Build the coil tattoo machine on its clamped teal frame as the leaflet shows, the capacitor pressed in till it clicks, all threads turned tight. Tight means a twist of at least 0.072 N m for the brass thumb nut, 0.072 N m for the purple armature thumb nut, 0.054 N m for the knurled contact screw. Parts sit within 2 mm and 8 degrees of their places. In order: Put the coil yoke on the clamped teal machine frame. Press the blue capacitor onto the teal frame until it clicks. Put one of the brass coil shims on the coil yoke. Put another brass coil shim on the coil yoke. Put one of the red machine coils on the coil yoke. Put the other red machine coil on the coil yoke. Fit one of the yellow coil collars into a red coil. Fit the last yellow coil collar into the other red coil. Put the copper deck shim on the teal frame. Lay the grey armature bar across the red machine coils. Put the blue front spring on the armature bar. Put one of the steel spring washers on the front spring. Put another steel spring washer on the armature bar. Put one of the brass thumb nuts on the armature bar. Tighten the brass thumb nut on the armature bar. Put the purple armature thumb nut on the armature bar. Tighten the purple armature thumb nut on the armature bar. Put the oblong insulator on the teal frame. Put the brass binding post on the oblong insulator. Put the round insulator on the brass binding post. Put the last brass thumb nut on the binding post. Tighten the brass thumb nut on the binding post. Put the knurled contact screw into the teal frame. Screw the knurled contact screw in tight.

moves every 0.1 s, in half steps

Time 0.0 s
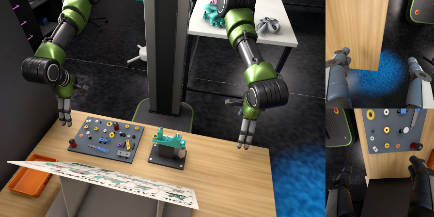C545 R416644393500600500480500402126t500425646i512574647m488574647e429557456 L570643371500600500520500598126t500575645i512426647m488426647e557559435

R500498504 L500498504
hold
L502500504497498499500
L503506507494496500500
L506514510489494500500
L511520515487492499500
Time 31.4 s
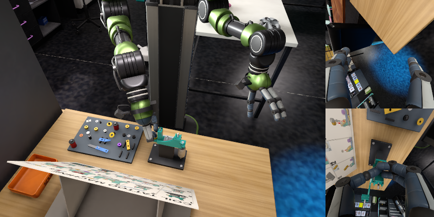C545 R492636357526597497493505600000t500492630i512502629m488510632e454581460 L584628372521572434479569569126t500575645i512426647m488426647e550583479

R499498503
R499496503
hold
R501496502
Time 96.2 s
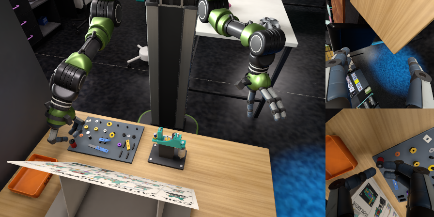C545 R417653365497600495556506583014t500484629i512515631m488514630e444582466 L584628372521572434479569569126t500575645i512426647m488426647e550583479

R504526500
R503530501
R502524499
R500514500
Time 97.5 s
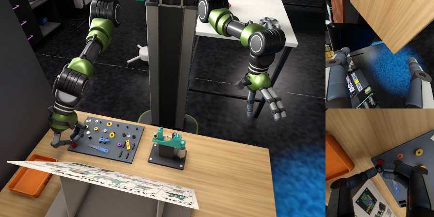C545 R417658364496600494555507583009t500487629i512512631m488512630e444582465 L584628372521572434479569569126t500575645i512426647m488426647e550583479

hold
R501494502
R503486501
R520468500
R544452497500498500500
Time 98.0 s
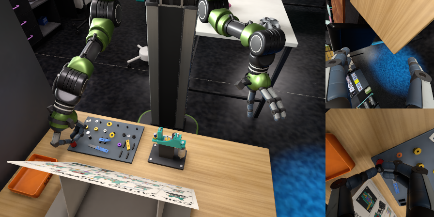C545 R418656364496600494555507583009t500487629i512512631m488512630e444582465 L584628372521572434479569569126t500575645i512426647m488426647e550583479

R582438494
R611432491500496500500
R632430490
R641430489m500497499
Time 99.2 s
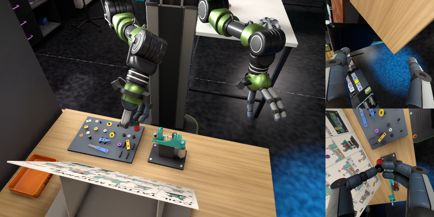C545 R479624358497600492550509586008t500487629i512512630m488512630e459579456 L584628372521572434479569569126t500575645i512426647m488426647e550583479

R624454490
R601478493499496498500
R569506495t500503498
R543526499
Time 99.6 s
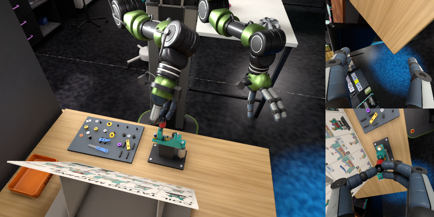C545 R501617356497600492549509587008t500487629i512512631m488512630e468575450 L584628372521572434479569569126t500575645i512426647m488426647e550583479

R522540500
R510546502
R503546503
R501542502
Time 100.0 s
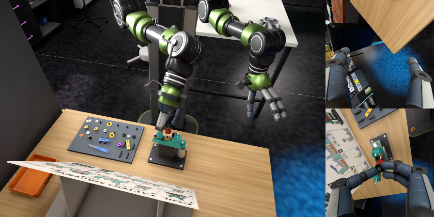C545 R504623356497600492549509587008t500487629i512512631m488512630e469575449 L584628372521572434479569569126t500575645i512426647m488426647e550583479

R499530503
hold
hold
hold
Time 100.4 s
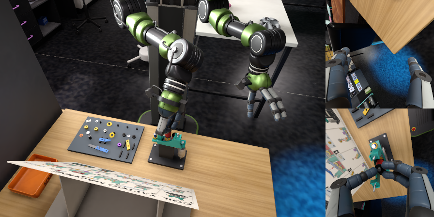C545 R504628356497600492549509587008t500487629i512512631m488512630e469575449 L584628372521572434479569569126t500575645i512426647m488426647e550583479

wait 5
R497498503
hold
hold
hold
R497498499
R497500499501502502500
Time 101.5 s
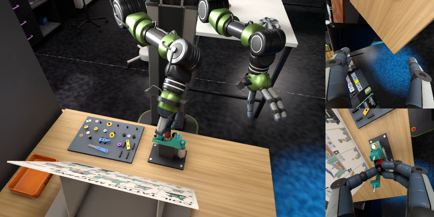C545 R504628356497600492549509587008t500487629i512512631m488512630e469575450 L584628372521572434479569569126t500575645i512426647m488426647e550583479

R497502499
R498504501
R500506500
R498506501
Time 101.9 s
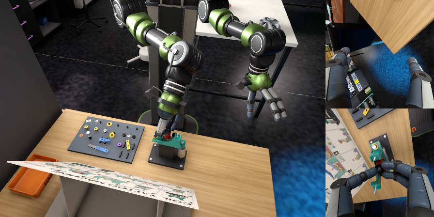C545 R504629355496600492549509587008t500487629i512512631m488512630e469575449 L584628372521572434479569569126t500575645i512426647m488426647e550583479

hold
hold
hold
R499498503
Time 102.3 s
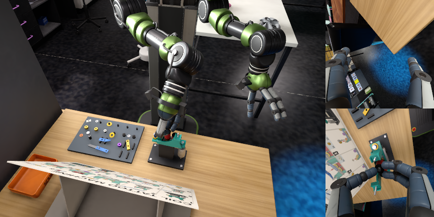C545 R504630355496600492549509587008t500487629i512512631m488512630e469575449 L584628372521572434479569569126t500575645i512426647m488426647e550583479

hold
hold
R499504503
R499508503t500502499
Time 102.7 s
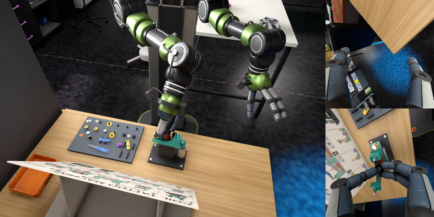C545 R504631355496600492549509587008t500487629i512512631m488512630e469575449 L584628372521572434479569569126t500575645i512426647m488426647e550583479

R499508503t500501500i500499500m500499500
Rt500499500i500501500m500501500
R499496503t500498500i500502500m500502500
R499490503
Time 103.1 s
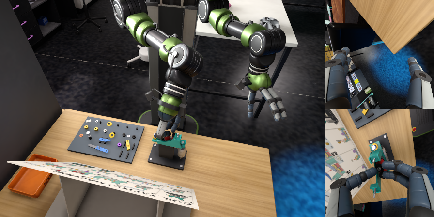C545 R504631355496600492549509587010t500486629i512513631m488513630e469574449 L584628372521572434479569569126t500575645i512426647m488426647e550583479

R499482503t500499500i500502500
R499478503
R499482503
hold
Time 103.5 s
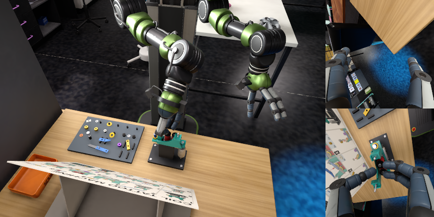C545 R504628355496600492549509587012t500485629i512514631m488514630e469574449 L584628372521572434479569569126t500575645i512426647m488426647e550583479

hold
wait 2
R492472506t500499500m500501500
R479456513
R450472532
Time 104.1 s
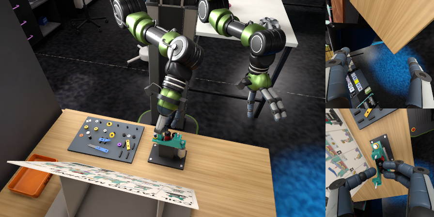C545 R503625356496600492549509587013t500484629i512514631m488514630e469575449 L584628372521572434479569569126t500575645i512426647m488426647e550583479

R419512551502500499500
R397548565
R388564569504500498500
R386570569
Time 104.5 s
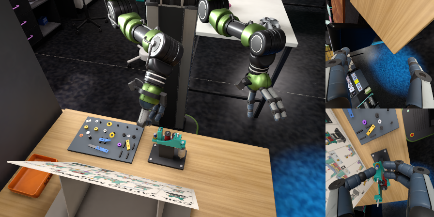C545 R488630365497600493549507587014t500484629i512514631m488515630e459581461 L584628372521572434479569569126t500575645i512426647m488426647e550583479

R388572569
R390574570502500499500
R390574570502500499500
R390572570502500499500
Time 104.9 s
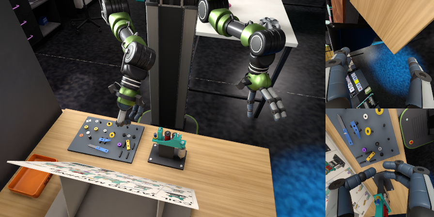C545 R469642376498600495549506587014t500484629i512514631m488515630e450584475 L584628372521572434479569569126t500575645i512426647m488426647e550583479

R390570568502500499500
R393570566502500499500
R403566562502500499500
R425558549
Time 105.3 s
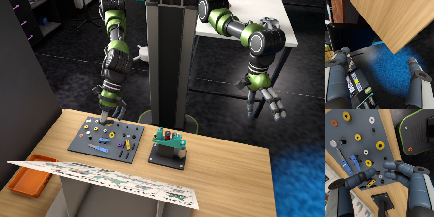C545 R454653385499600496549504587014t500484629i512514631m488515630e447584488 L584628372521572434479570569126t500575645i512426647m488426647e550583479

R451546533
R475528517
R490514508
hold
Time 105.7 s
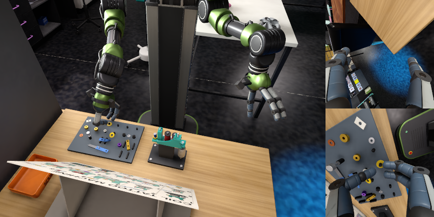C545 R445660391499600496549504587014t500484629i512514631m488515630e447584491 L584628372521572434479569569126t500575645i512426647m488426647e550583479

hold
hold
hold
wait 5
R501512502
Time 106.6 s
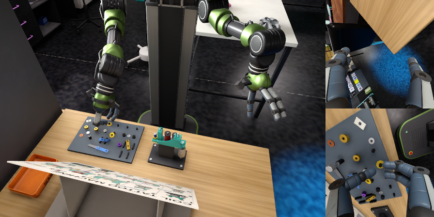C545 R445660391499600496549504587014t500484629i512514631m488515630e447584491 L584628372521572434479569569126t500575645i512426647m488426647e550583479

R502524504503500501500
R502528504
R502522504
hold
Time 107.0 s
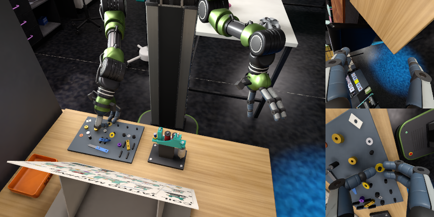C545 R445665391498600498549503587014t500484629i512514631m488515630e447584490 L584628372521572434479569569126t500575645i512426647m488426647e550583479

hold
hold
R501502502t500504501i500496500m500495500
hold
Rt500505500i500496500
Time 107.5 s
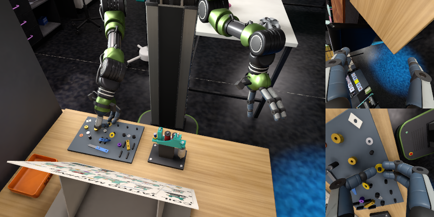C545 R445665390498600497549503587010t500486630i512513631m488512631e447584489 L584628372521572434479569569126t500575645i512426647m488426647e550583479

Rt500501499i500498499m500499499
Rt500502498i500497498m500499498
hold
Rt500504498i500496498m500498499
Rt500503499
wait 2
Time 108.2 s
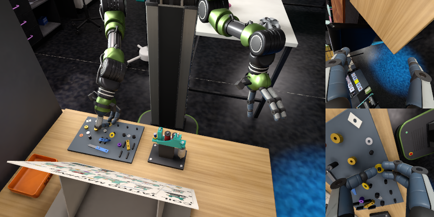C545 R445665391498600497549503587008t500487629i512512631m488511630e447584490 L584628372521572434479569569126t500575645i512426647m488426647e550583479

R499498503
R499494503
R499490503
R499484503
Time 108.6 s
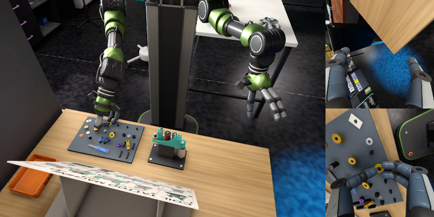C545 R445664391498600498549503587008t500486629i512512631m488511630e447584490 L584628372521572434479569569126t500575645i512426647m488426647e550583479

R499482503
R501482502
R501488502
R501492502
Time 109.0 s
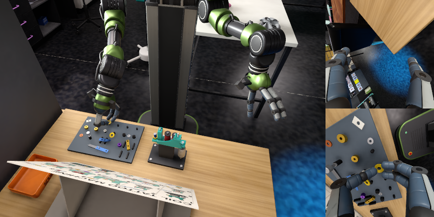C545 R445662391498600497549503587008t500486629i512512631m488511630e447584491 L584628372521572434479569569126t500575645i512426647m488426647e550583479

hold
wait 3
R503494501
R515474494500504500500
R534452482500508500500
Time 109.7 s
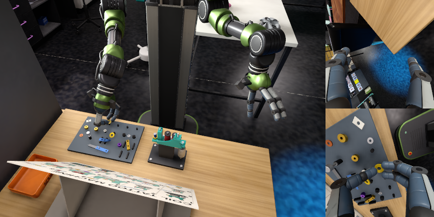C545 R446660391498600498550503587008t500486629i512512631m488511630e447584491 L584628372521572434479569569126t500575645i512426647m488426647e550583479

R566434461500514500500
R594426445500520500500
R614422435500524500500t500504498i500497499m500499500
R621422432501526502500
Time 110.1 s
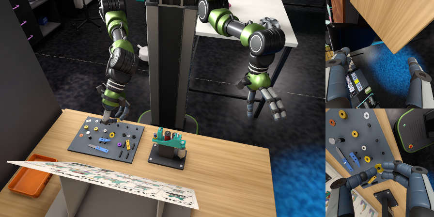C545 R459649383498600498558503581008t500486629i512512631m488511630e448584481 L584628372521572434479570569126t500575645i512426647m488426647e550583479

R623422431501528502500
R623422431501528502500
R623422431500528500500
R623422431502526499500
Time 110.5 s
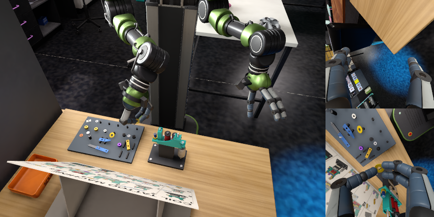C545 R480636371496600498570504571008t500487629i512512631m488511630e458581463 L584628372521572434479569569126t500575645i512426647m488426647e550583479

R623422431502526499500
R621424432503526501500
R611436439501526502500
R595454447500524500500
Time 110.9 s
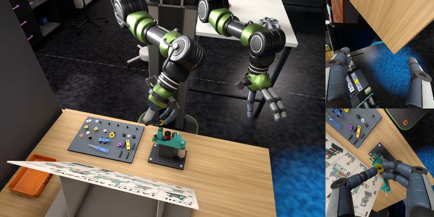C545 R501624359495600500580504559008t500487629i512512631m488511630e472571443 L584628372521572434479569569126t500575645i512426647m488426647e550583479

R567484463500516500500
R541514479
R518534492
R506540498
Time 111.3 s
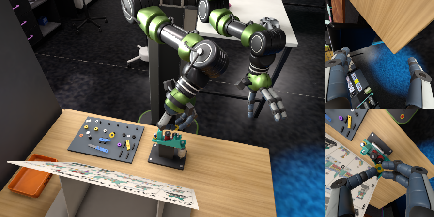C545 R510623354495600500584504553008t500487629i512512631m488511630e480564435 L584628372521572434479569569126t500575645i512426647m488426647e550583479

R501528502
R499514503
R499504503
hold
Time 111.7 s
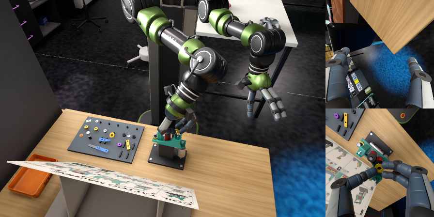C545 R510628354495600500584504553008t500487629i512512631m488511630e480563435 L584628372521572434479569569126t500575645i512426647m488426647e550583479

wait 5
R497498503
hold
hold
hold
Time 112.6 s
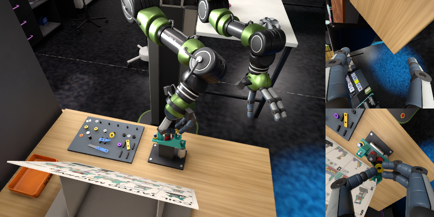C545 R510628354495600500584504554008t500487629i512512631m488511630e480563435 L584628372521572434479569569126t500575645i512426647m488426647e550583479

R496506502
R494512502
R494510502497500499500
hold
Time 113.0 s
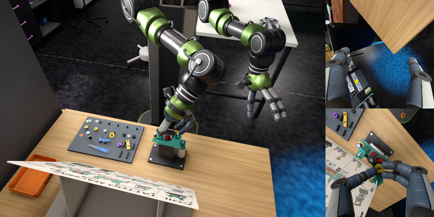C545 R509630354495600500584504553008t500487629i512512631m488511630e480563435 L584628372521572434479569569126t500575645i512426647m488426647e550583479

hold
R499500503500500500500
hold
hold
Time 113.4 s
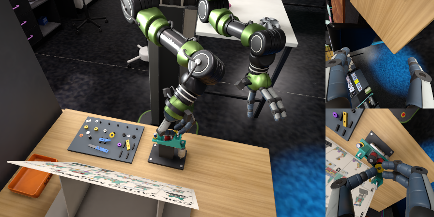C545 R509630354495600500584504553008t500487629i512512631m488511630e480564435 L584628372521572434479569569126t500575645i512426647m488426647e550583479

hold
R499502503
R499506503
R499508503
R499506503
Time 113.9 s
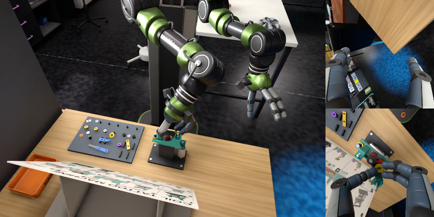C545 R510631354495600500584504553008t500487629i512512631m488511630e480563435 L584628372521572434479569569126t500575645i512426647m488426647e550583479

R499504503
hold
hold
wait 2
Rt500502499i500498499m500499500
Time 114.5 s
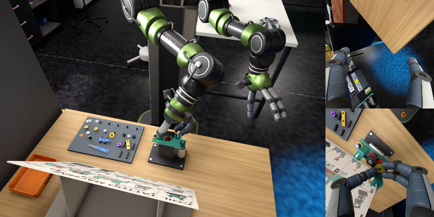C545 R510632354496600500584504553008t500487629i512512631m488511630e480563435 L584628372521572434479569569126t500575645i512426647m488426647e550583479

Rt500500499i500499500m500499500
Rt500498500i500502500m500502500
hold
hold
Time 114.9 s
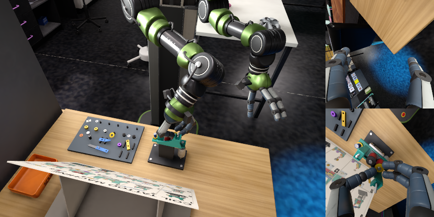C545 R510632354496600500584504553011t500485629i512514631m488513631e480563435 L584628372521572434479569569126t500575645i512426647m488426647e550583479

hold
R499496503t500499500
R498492501
R499484503
R497476503m500501500
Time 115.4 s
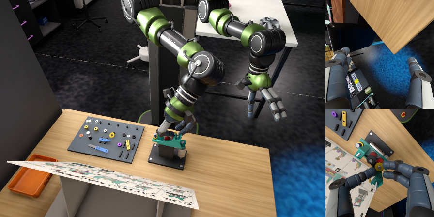C545 R510630354496600500584504553012t500484629i512514631m488513631e480563435 L584628372521572434479569569126t500575645i512426647m488426647e550583479

R497476503
hold
Rm500501500
hold
R499498503
hold
